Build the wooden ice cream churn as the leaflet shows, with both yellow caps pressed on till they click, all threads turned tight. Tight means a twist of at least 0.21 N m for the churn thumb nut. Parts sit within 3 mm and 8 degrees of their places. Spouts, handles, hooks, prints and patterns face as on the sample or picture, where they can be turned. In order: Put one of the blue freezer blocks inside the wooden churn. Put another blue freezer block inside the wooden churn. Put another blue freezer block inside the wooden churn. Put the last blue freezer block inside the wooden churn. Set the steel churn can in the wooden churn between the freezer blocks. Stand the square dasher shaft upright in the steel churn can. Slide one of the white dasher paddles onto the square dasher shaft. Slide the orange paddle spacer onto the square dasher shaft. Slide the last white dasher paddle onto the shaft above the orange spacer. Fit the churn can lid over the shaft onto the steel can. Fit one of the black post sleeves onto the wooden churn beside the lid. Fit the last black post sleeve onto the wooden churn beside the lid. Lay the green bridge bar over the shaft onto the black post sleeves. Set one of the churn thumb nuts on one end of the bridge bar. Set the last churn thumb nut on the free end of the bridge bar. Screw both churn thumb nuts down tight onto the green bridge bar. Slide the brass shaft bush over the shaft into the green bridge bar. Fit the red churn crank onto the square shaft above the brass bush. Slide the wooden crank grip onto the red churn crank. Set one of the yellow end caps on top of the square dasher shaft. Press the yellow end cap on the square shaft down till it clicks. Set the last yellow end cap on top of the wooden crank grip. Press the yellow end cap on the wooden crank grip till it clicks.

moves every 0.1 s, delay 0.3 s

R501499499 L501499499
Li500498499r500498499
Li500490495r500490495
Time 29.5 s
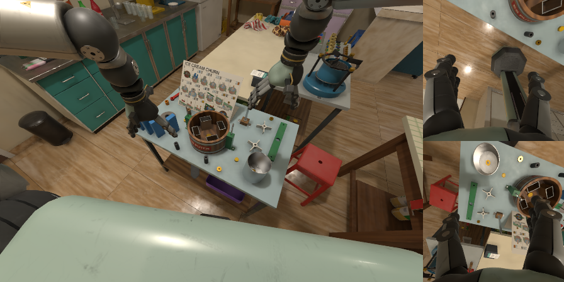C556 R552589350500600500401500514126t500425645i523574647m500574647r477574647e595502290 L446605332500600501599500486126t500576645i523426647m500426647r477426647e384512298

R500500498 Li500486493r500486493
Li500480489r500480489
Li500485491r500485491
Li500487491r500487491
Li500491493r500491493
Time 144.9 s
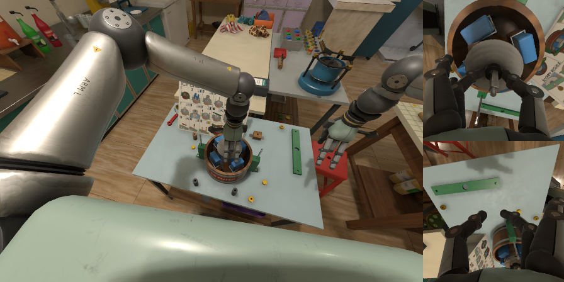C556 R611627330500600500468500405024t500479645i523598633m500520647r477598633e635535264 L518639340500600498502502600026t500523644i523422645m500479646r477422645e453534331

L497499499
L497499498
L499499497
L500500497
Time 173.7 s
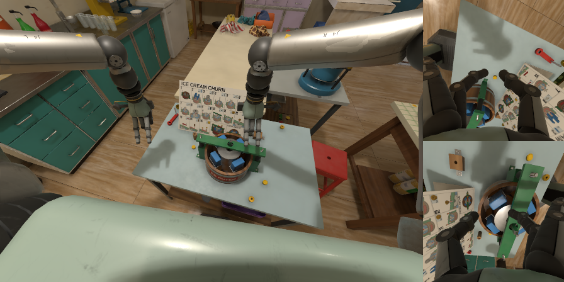C556 R541625353508600497500497400054t500463644i523601631m500535647r477603629e584523307 L428626358500600499497501600019t500519645i523399631m500483646r477399631e383528307

R537513522502482495500e503513504
R535513522503482495500e509518503
R535513521503483496500e511519502
R535513520503483496500e512520501
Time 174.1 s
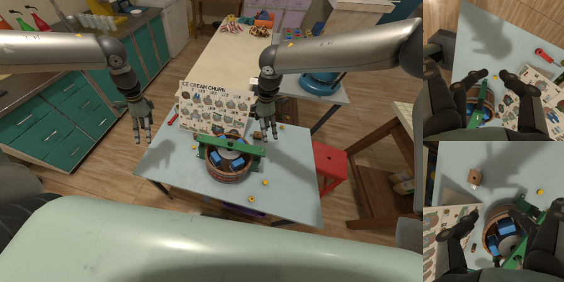C556 R558631364515599502527498404054t500463644i523601631m500535647r477603629e585525308 L428626358500600500497500600019t500519645i523399631m500483646r477399631e383528307

R534513520503483496500e510519501
R535513520503483496500e512521500
R535513521504482496500e514523499
R536513521504483496500e513519497
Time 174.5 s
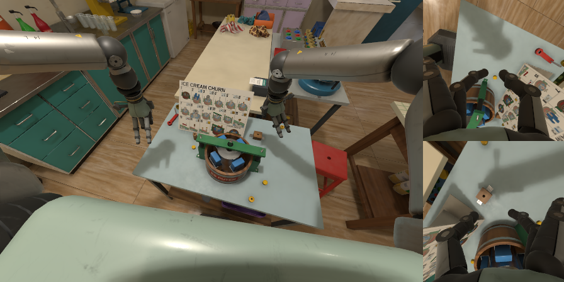C556 R573638374520598510551499414054t500463644i523601631m500535647r477603629e590533309 L428626358500600499497500600019t500519645i523399631m500483646r477399631e383528307

R537514521504483496500e513520496
R538516522504482497500e512524497
R538519522505482497500
R537523522505483497500e507526499
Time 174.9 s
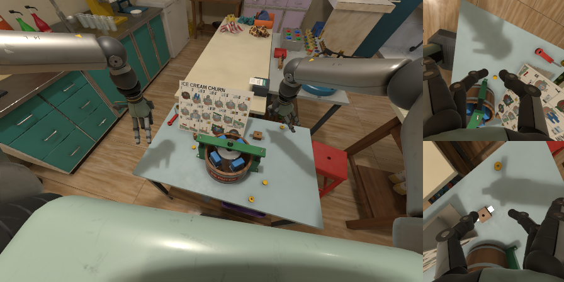C556 R588644384521596520571499430054t500463644i523601631m500535647r477603629e596541308 L428626358500600499497500600019t500519645i523399631m500483646r477399631e383529307

R535527521505484498500e502531500
R531533519504485498500e495538501
R524535514504487499500e492540502
R516534509503491499500
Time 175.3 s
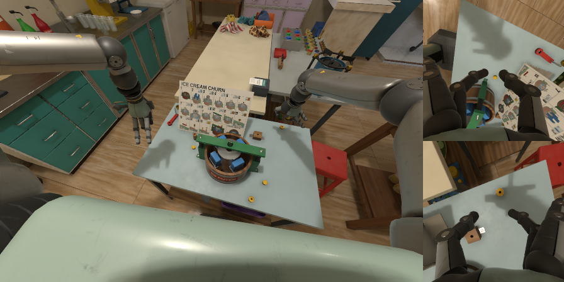C556 R604654395518593531587499451054t500463644i523601631m500535647r477603629e600551306 L428626358500600500497500600019t500519645i523399631m500483646r477399631e382529307

R509529505502494499500
R503521502
R500514499501499500500
R499506499
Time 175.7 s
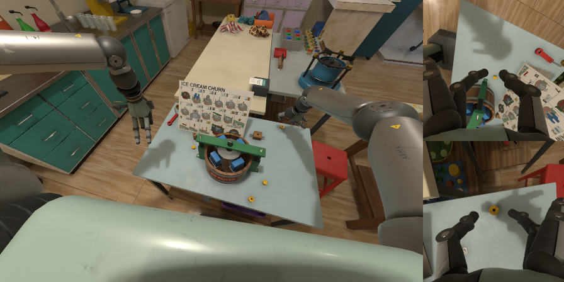C556 R614669401514592537594499466054t500463644i523601631m500535647r477603629e598566307 L428626358500600500497500600019t500519645i523399631m500483646r477399631e382528307

R500501498501500500500
hold
hold
hold
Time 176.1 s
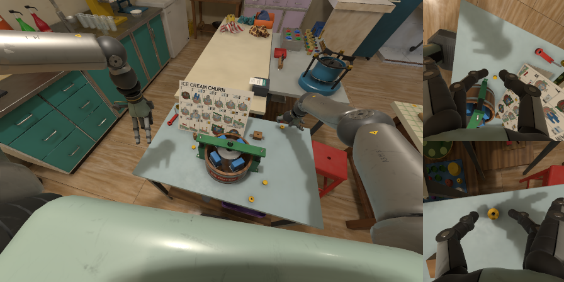C556 R615675402514591538595499468054t500463644i523601631m500535647r477603629e593573307 L428626358500600500497500600019t500519645i523399631m500483646r477399631e382528307

hold
R499499498
hold
R499499497
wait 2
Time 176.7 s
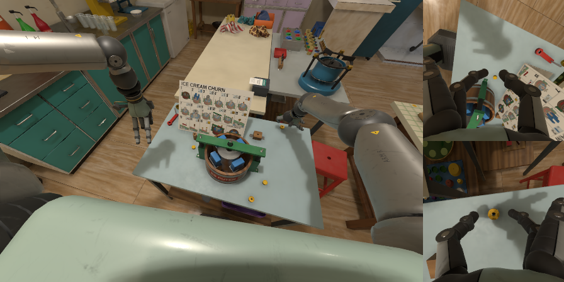C556 R615675402514591539595500468054t500463644i523601631m500535647r477603629e594573307 L428626358500600499497501600019t500519645i523399631m500483646r477399631e382528307

hold
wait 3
R499502497500503500500t500503500i500502498m500497500
R499507496500505501500t500505500m500495500
R499511496500505501500m500495500
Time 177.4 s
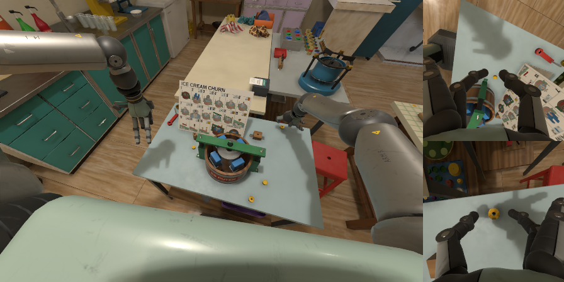C556 R615675402514591539595500468054t500463644i523601631m500535647r477603629e594573307 L428626358500600499497500600019t500519645i523399631m500483646r477399631e382528307

R499514496500505500500t500505500m500495500
R499513496t500504500m500495500
R500511497t500504500
R500505498t500502500i500502498m500496499
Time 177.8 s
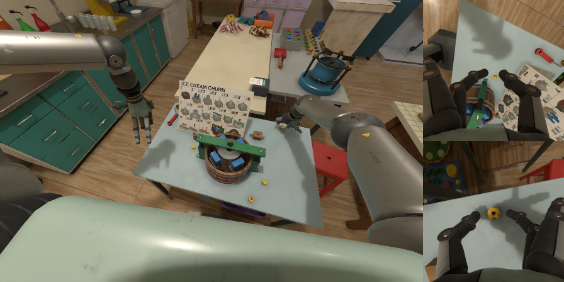C556 R614679401515591537592500462046t500467645i523600631m500531647r477603629e591576308 L428626358500600500497500600019t500519645i523399631m500483646r477399631e382528307

Rt500509498i500499500m500487496r500498502
Rt500502500i500502498m500500501r500500499
R500498496t500504499m500496499r500499500
Rt500498501i500507494m500506502r500502498
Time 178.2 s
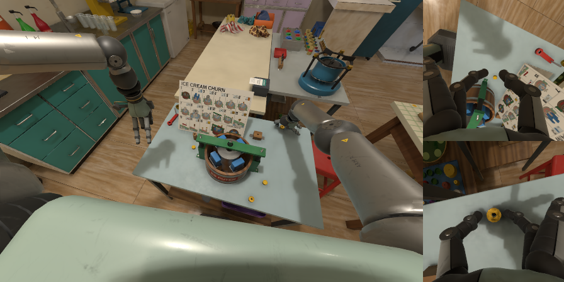C556 R614683401516591537592500460037t500470645i523600632m500525646r477603629e584583308 L428626358500600499497501600019t500519645i523399631m500483646r477399631e383528307

Ri500504496r500502498
Ri500504496
Ri500502498r500504496
R500498496r500503498
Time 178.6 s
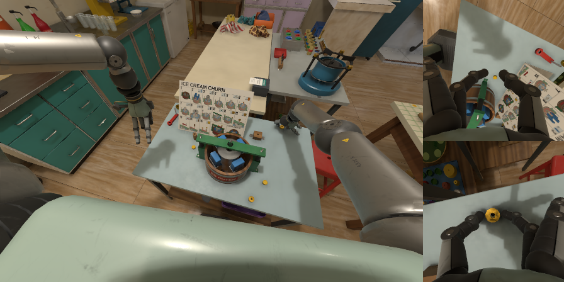C556 R614683401516591537592500460032t500473644i523601631m500523646r477599632e584583308 L428626358500600500497500600019t500519645i523399631m500483646r477399631e382528307

R500498495i500503498
Ri500504497r500504497
Ri500502498r500502498
R500498496
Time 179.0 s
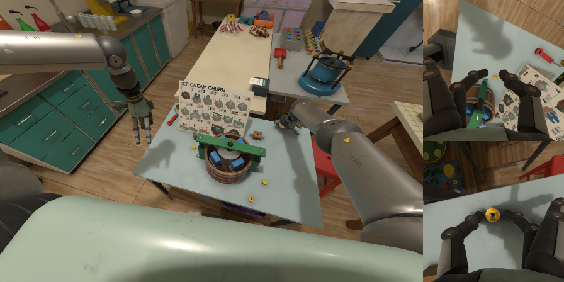C556 R614683401516591537592500460036t500472645i523600631m500526647r477600631e585583308 L428626358500600499497501600019t500519645i523399631m500483646r477399631e383528307

Rr500501499
Rt500503500m500496500r500502498
R499499497t500507500m500493500
R499500497t500510500m500495500
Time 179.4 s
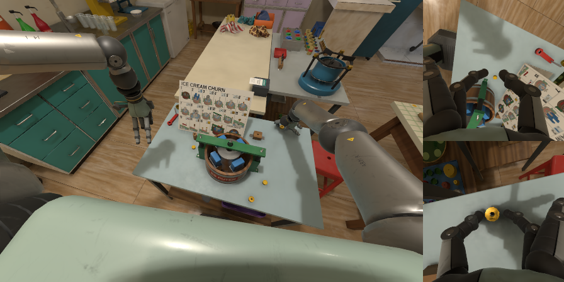C556 R615683401516591537592500460036t500472645i523601631m500526647r477600631e586582308 L428626358500600499497501600019t500519645i523399631m500483646r477399631e383528307

Rt500505500m500494500
Rt500505500m500494500
Rt500504499i500502498m500492498r500502498
R500498497t500512495i500499501m500480491r500499500
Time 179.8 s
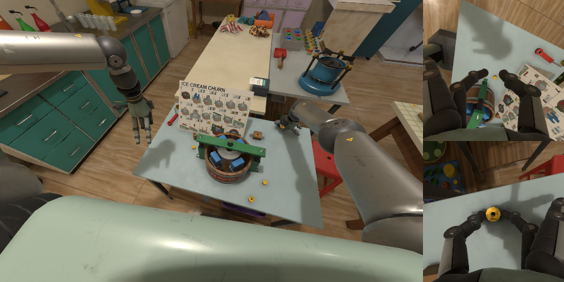C556 R614684401516591537592500460025t500478645i523601631m500521647r477600631e586582308 L428626358500600499497500600019t500519645i523399631m500483646r477399631e383528307

Rt500520491i500496503m500470484r500496503
R500496497t500521490i500493505m500469484r500494504
R500492496t500523490i500493505m500468483r500495504
R500486496i500493505m500467483r500497502
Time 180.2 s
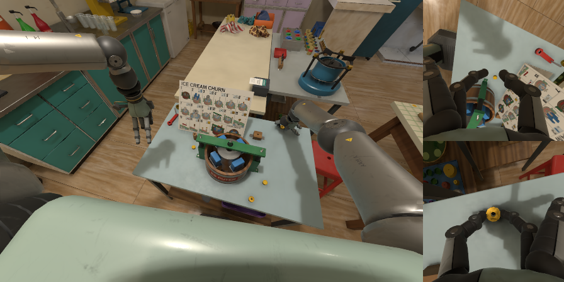C556 R614683401516591537592500460020t500480645i523599632m500518646r477598633e586582308 L428626358500600499497500600019t500519645i523399631m500483646r477399631e382528307

R498478495500498500500i500493504
R496471491500495500500i500493504r500499500
R493465487500493501500i500493504r500497502
R487462482500490501500i500493504r500495503
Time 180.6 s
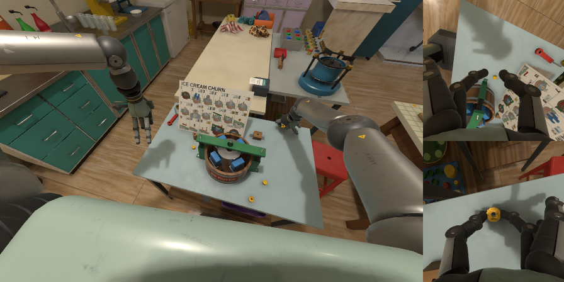C556 R614680400516591537592500460019t500481644i523591638m500518646r477590640e590578307 L428626358500600499497501600019t500519645i523399631m500483646r477399631e382528307

R482461476499487500500i500493504r500495503
R477464471499485500500r500498501
R474469469499483501500i500497501r500498501
R473473467499483501500
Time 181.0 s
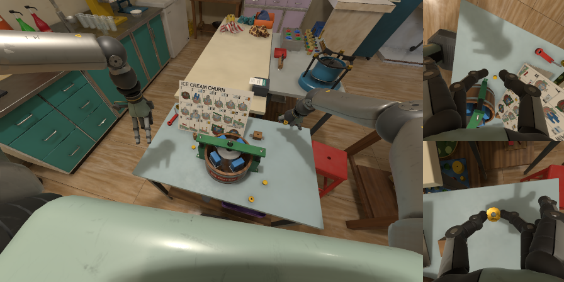C556 R610664395511591540596500473019t500481644i523583643m500518646r477586642e606562302 L428626358500600499497501600019t500519645i523399631m500483646r477399631e382528307

R472476466499482500500
R471479465500482500500i500499500r500498501
R471480465500482501500
R472481465499482501500
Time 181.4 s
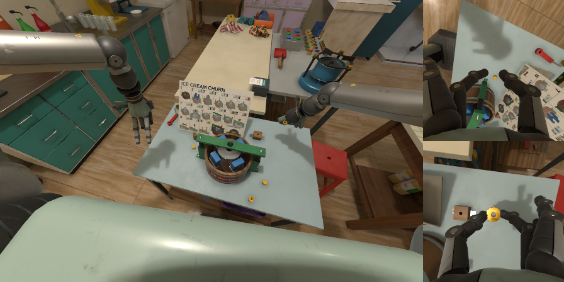C556 R598650381501591541600500497019t500481644i523578645m500518646r477584643e619548292 L428626358500600499497501600019t500519645i523399631m500483646r477399631e382529307

R471481465499482500500
R471481465499482500500
R471481465499482501500
R470480464499483501500
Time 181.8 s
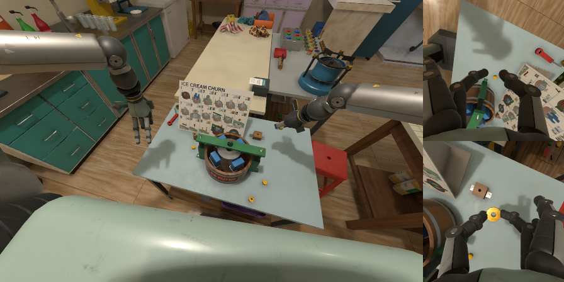C556 R585642366490591540597500525019t500481644i523577645m500518646r477582643e627542282 L428626358500600499497501600019t500519645i523399631m500483646r477399631e382529307

R469479463500483500500
R470480464500484500500
R470480464499486501500
R471483466499488501500
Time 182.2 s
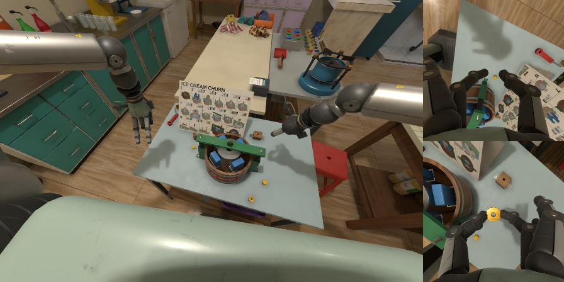C556 R572633351480591536587500549019t500481644i523577645m500518646r477582643e631538274 L428626358500600499497501600019t500519645i523399631m500483646r477399631e382529307

R473487469499490500500
R479494475499494500500e498494502
R485501483500497500500e498498504
R492506490e499501504
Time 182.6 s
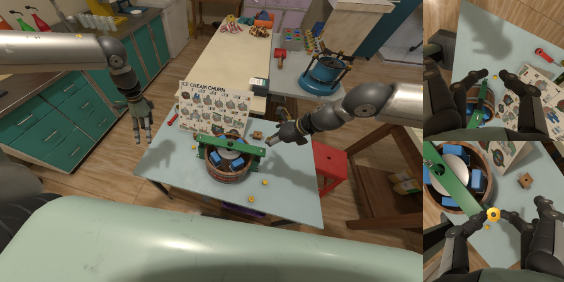C556 R559625336473591531575500566019t500481644i523577645m500518646r477582643e633535269 L428626358500600499497501600019t500519645i523399631m500483646r477399631e383529307

R497507495e500503503
R500505498e500502502
hold
hold
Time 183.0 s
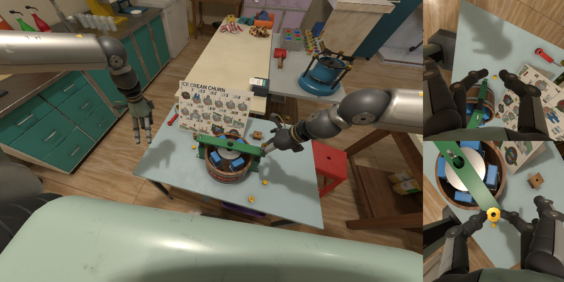C556 R554627329472591529572500569019t500481644i523577645m500518646r477582643e633534270 L428626358500600499497501600019t500519645i523399631m500483646r477399631e383529307

hold
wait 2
R500500501
hold
R500500500
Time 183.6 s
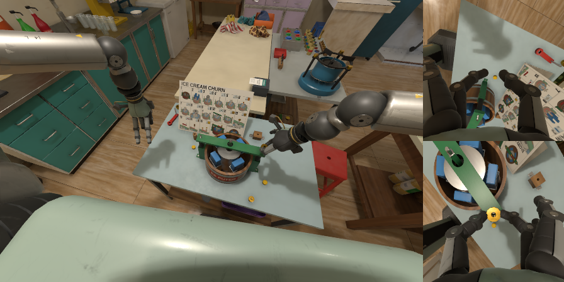C556 R554627329472591529572500569019t500481644i523577645m500518646r477582643e633534270 L428626358500600499497500600019t500519645i523399631m500483646r477399631e383529307

hold
R500499499
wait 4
R500499498501500500500
R500500498502500500500
R500500498502500500500
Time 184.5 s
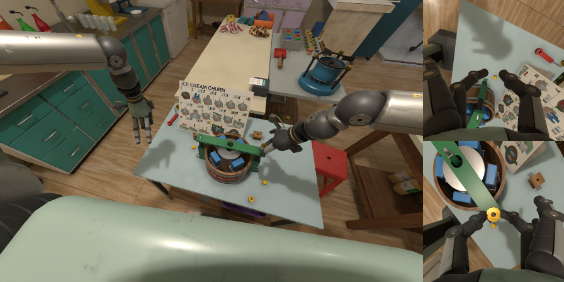C556 R554628330472591529572500569019t500481644i523577645m500518646r477582643e632535271 L428626358500600499497500600019t500519645i523399631m500483646r477399631e383529307

R500500498502500499500
R499500497502500499500
R499500497502500499500
R500501498502500500500
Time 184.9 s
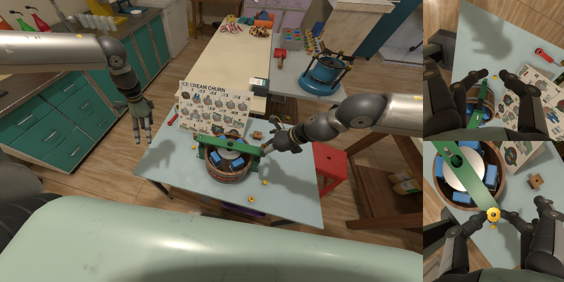C556 R554628330472591531572498569019t500481644i523577645m500518646r477582643e633535270 L428626358500600499497500600019t500519645i523399631m500483646r477399631e383529307

R500503499
R500504499
R500504499
R500504499
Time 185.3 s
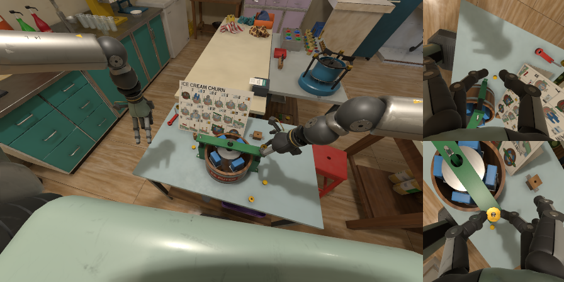C556 R554629329473590534572496569019t500481644i523577645m500518646r477582643e633536270 L428626358500600499497500600019t500519645i523399631m500483646r477399631e383529307

R500504499
R500505499
R501505499
hold
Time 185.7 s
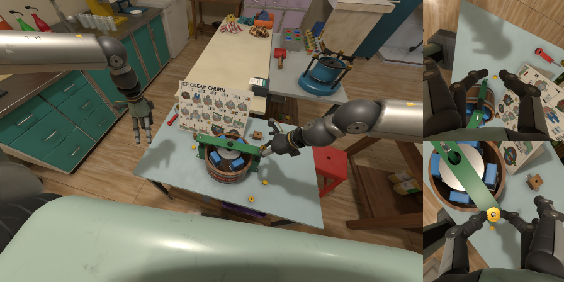C556 R553631329473590534572496569019t500481644i523577645m500518646r477582643e633537270 L428626358500600499497501600019t500519645i523399631m500483646r477399631e383529307

hold
R500501499t500517493m500474488r500499500
Rt500506498m500491497
Rt500499500m500500501r500501500
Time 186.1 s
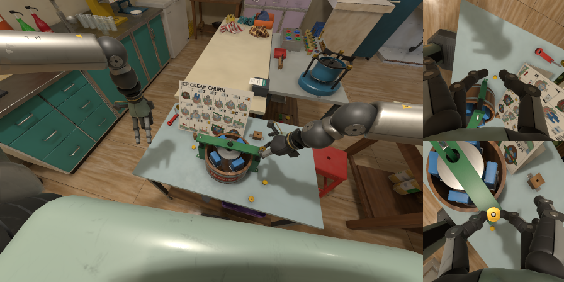C556 R554632329473590534572496569019t500481644i523577645m500518646r477582643e633538271 L428626358500600500497500600019t500519645i523399631m500483646r477399631e383529308

Rm500501500r500501500
Rt500499500
R500499499t500499500m500500499
R500498499t500497500i500502499m500502500r500501499
R500496499t500492500i500509495m500507500r500507495
R500492499t500491500i500514493m500508500r500511493
